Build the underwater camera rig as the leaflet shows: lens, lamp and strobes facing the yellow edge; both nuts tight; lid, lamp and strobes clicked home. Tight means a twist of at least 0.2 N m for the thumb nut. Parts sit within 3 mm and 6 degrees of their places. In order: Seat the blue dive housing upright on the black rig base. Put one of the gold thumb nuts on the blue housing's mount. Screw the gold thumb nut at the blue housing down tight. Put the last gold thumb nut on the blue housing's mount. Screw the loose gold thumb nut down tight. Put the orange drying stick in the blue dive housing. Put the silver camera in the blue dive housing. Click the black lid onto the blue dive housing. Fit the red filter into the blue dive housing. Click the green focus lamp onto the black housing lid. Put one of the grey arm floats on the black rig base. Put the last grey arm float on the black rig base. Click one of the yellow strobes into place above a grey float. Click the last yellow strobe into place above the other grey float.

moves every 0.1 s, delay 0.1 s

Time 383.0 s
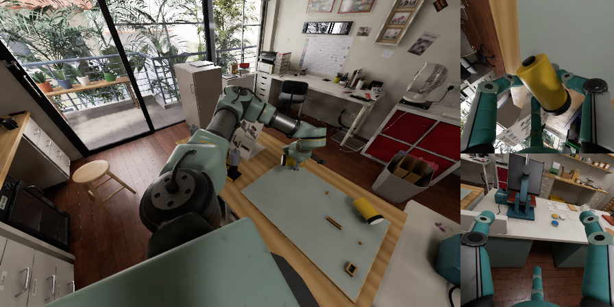C541 R612598130583529547541525412142t500418647i571541647m429541647e588520124 L572625386511587548487549414052t500543647i524482645m476483645e500552370 E566541

L438482530498486501500
L438482530498486501500i495520495m505519495
L438482530498486501500
L438483530498486501500i496520495m504519495
L438482529499486501500
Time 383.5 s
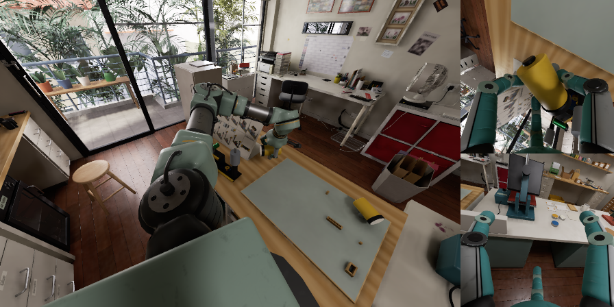C541 R612598130583529547541525412142t500418647i571541647m429541647e589520124 L547619398501589546504546411052t500543647i524482645m476483645e478550371 E566541

L438482529499486501500
L438482529500486502500
L439482530500486502500
L439482530500486502500
L439482530500486501500
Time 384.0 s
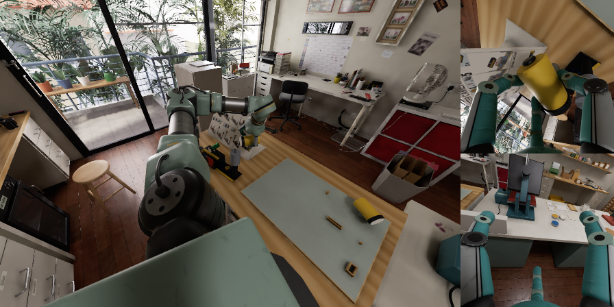C541 R612598130583529547541525412142t500418647i571541647m429541647e589520124 L522613410491589544520545413052t500543647i524482645m476483645e459553369 E566541

L438483529501486501500
L438482529501487501500
L439482529502487502500
L439482529502486502500
L439483529502486502500
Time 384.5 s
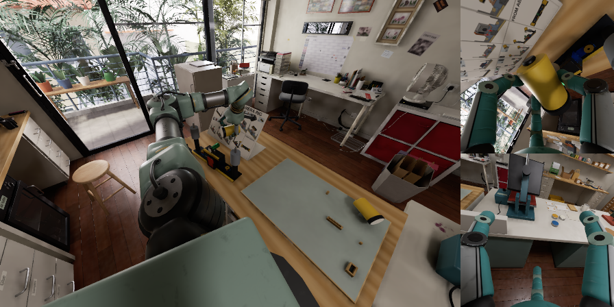C541 R612598130583529547541525412142t500418647i571541647m429541647e589520124 L497606423482589542536546419052t500543647i524482645m476483645e446557364 E566541

L439483529502486502500
L439482529502487502500
Re501501501 L439482529502487502500e492493496
L439482528503487502500e495490499
Re501500501 L439483528503487502500e498487499
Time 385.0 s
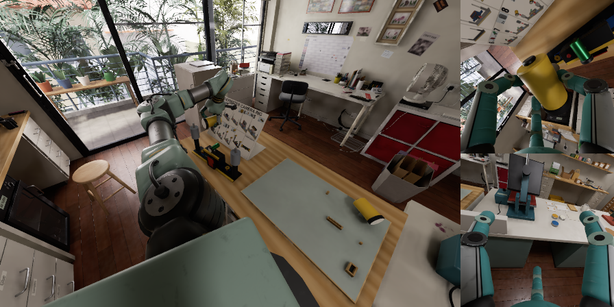C541 R612598130583529547541525412142t500418647i571541647m429541647e589520124 L472600435472587540549549428052t500543647i524482645m476483645e440558361 E566541

Re501501501 L443483527504487502500e501487501
L448486524503488502500e506488501
L460493519503490502500e507492502
L472501512503492502500
L485504506
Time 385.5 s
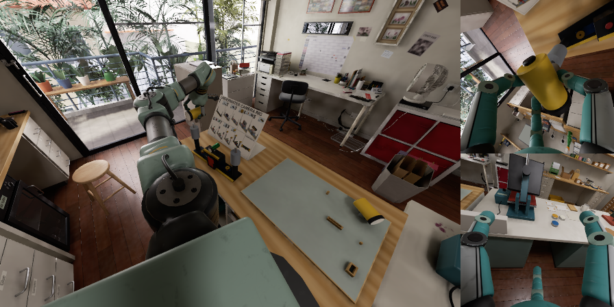C541 R612598130583529547541525412142t500418647i571541647m429541647e590521124 L449595446463585537560553440052t500543647i524482645m476483645e441553361 E566541

hold
L498499499501499500500
hold
hold
hold
hold
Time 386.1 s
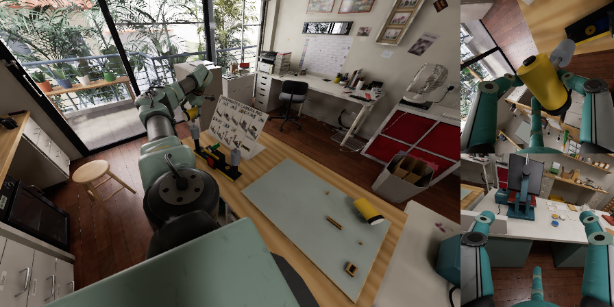C541 R612598130583529547541525412142t500418647i571541647m429541647e590521124 L445596448460584537562555444052t500543647i524482645m476483645e441553362 E566541

hold
hold
L500497497
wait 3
L498501499499501500500
L497504500497502500500
L497507500
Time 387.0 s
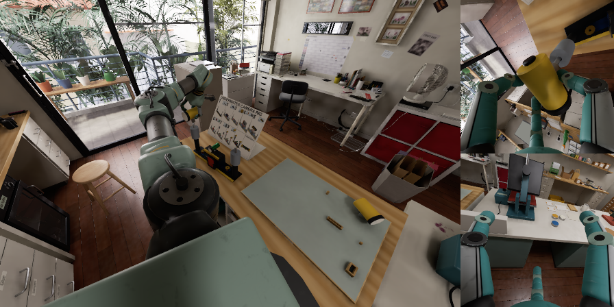C541 R612598130583529547541525412142t500418647i571541647m429541647e590521124 L445597448460584537561555443052t500543647i524482645m476483645e441553362 E566541

L498507500
L500508499
L499507498
hold
L499506499
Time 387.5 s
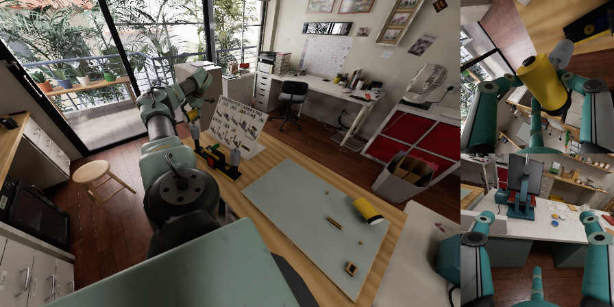C541 R612599130583529547541525412142t500418647i571541647m429541647e589521125 L444599449460584537560554441052t500543647i524482645m476483644e442553363 E566541

L499506500499500499500t500470490i497520496
hold
hold
hold
L499500500
L499496500
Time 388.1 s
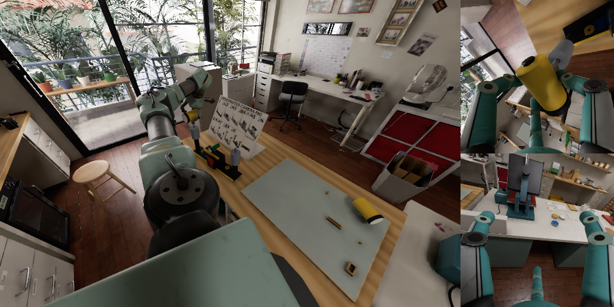C541 R612599130583529547541526412142t500418647i571541647m429541647e589521125 L444599449461584537561554441052t500542647i524481645m476482644e441553363 E566541

L499491500
L499488499
L499488498
hold
hold
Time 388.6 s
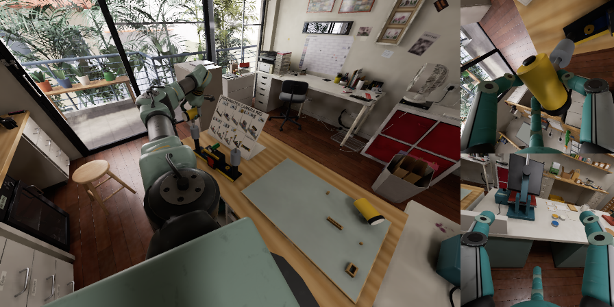C541 R612598130583529547541525412142t500418647i571541647m429541647e590520124 L444597448461585536561553441052t500543647i524482645m476483644e442553362 E566541

hold
hold
hold
L499501500
L499504500501500500500
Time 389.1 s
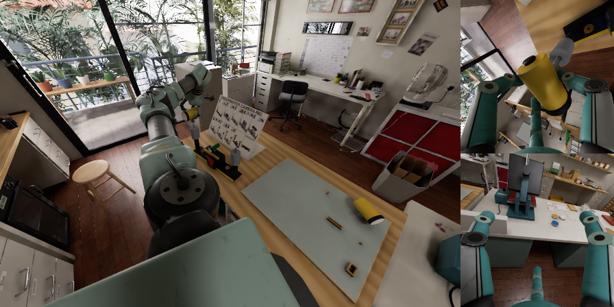C541 R612598130583529547541525412142t500418647i571541647m429541647e590521124 L444597448461585536561553441052t500543647i524482645m476483644e442553362 E566541

L499507500
L499507499
L499507498501500500500
L500507498
hold
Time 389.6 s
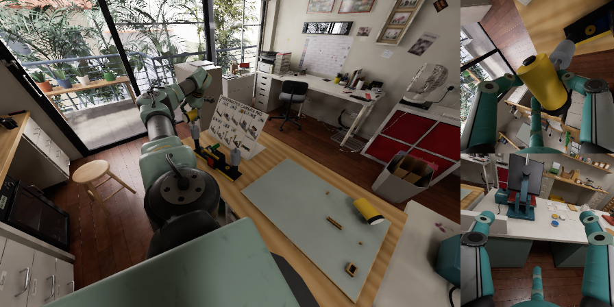C541 R612598130583529547541525412142t500418647i571541647m429541647e590521124 L444600449461584537561554442052t500543647i524483645m476483644e442553362 E566541

hold
hold
hold
L500500498t500458482i490523492m508522493
L500503498t500449472i476529481m523528483
L501505498t500448471i475530479m524530481
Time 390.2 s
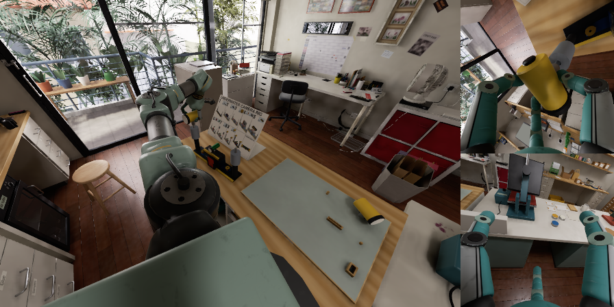C541 R612598130583529547541525412142t500418647i571541647m429541647e590521124 L444602449461584537561554442052t500543647i524482645m477483644e442553362 E566541

L501506499t500453477i476531479
L501505499i477531480m522530481
L500504499
L499504500i478531481m521530482
L499506500
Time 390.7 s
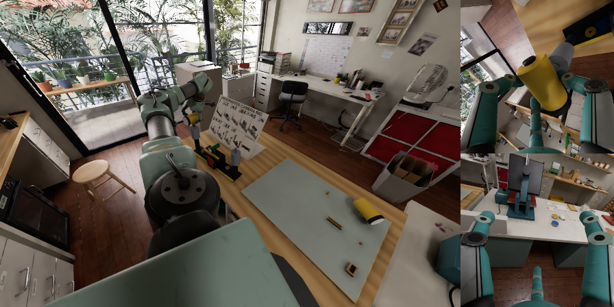C541 R612598130583529547541525412142t500418647i571541647m429541647e590521124 L445604449461584537561554442050t500543646i523483644m478483644e442553362 E566541

L498509501
L498511501i479532481m520532482
L497513502
L497515503t500455480i465525473m534525474
L497515503
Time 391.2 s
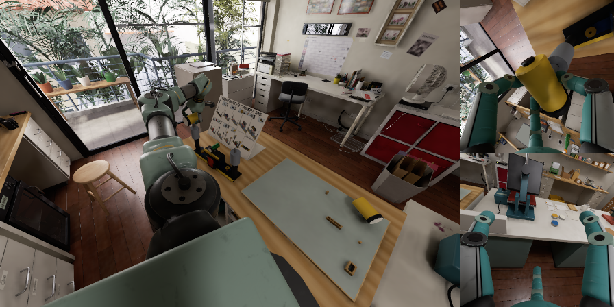C541 R612599130583529548541526413142t500418647i571541647m429541647e589521126 L444605450461584538561554442050t500541646i523481644m478481644e442554364 E566541

hold
L495511504t500460482i474529477m526529477
hold
L495510505
hold
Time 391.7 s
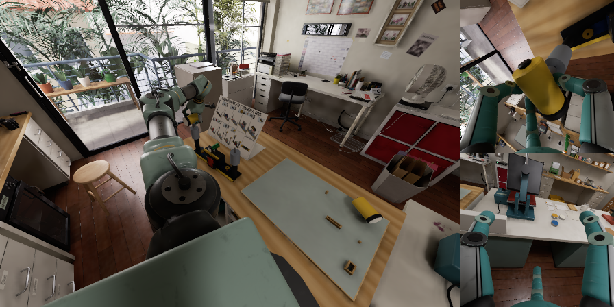C541 R612599131583529548541526413142t500418647i571541647m429541647e589521127 L444607451462585537561553441044t500536644i513476641m486476641e442554365 E566541

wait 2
L496508504
L496505504
L496503503
L497500503
L497497502
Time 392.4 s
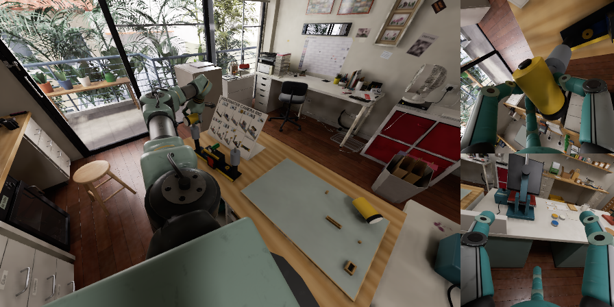C541 R612599131583529548541526412142t500418647i571541647m429541647e589520126 L444606450462585536561552441044t500536644i512476641m487476641e442554364 E566541

L497494502t500461482i477530479m524529479
L497494502
Li480528480m521528480
hold
hold
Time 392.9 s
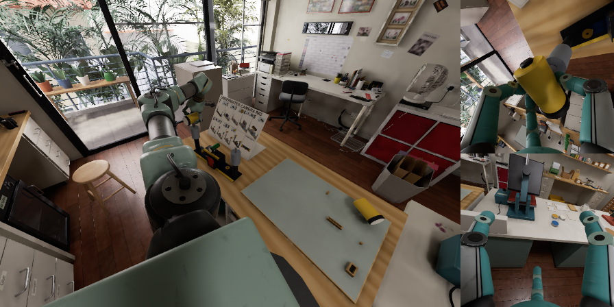C541 R612598130583529547541525412142t500418647i571541647m429541647e590521124 L445606449462586536561552440041t500539645i510479640m490479641e442553362 E566541

L497497500t500467488i482519486m518519486
L497498500t500488498i494507497m506507497
Lt500501500i501500500m499500500
Lt500502500i503499501m498499501
L498499501t500502499i504499500m496499500
Lt500502499i504498500m496498500
